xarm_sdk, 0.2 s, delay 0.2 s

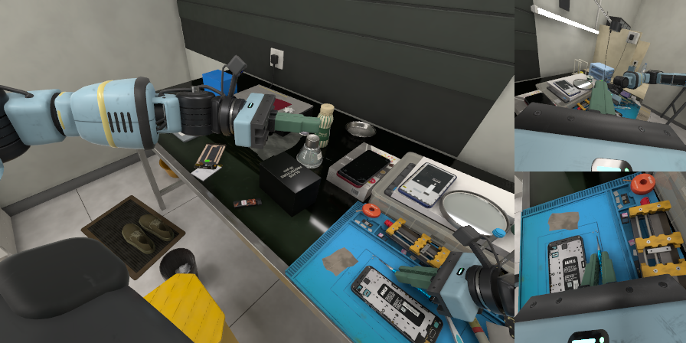R 562 -77 19, 18 65 -74, 96 -28 0, 8. L 552 165 293, 35 -94 1, -94 -35 1, 0. Base. Camera 202 46 503, 63 41 -66, 55 -84 0
right.set_servo_cartesian([561.9, -77.4, 18.9, -179.8, -42.3, 73.8])
right.set_gripper_position(58)
left.set_servo_cartesian([552.1, 165.4, 292.5, 32.6, -89.4, 77.7])
left.set_gripper_position(0)
base.move(0.0, 0.0, 0.0)

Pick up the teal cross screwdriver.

right.set_servo_cartesian([561.9, -77.4, 23.9, -179.8, -42.2, 73.9])
right.set_gripper_position(37)
left.set_gripper_position(3)
base.move(-0.3, -0.2, 0.0)
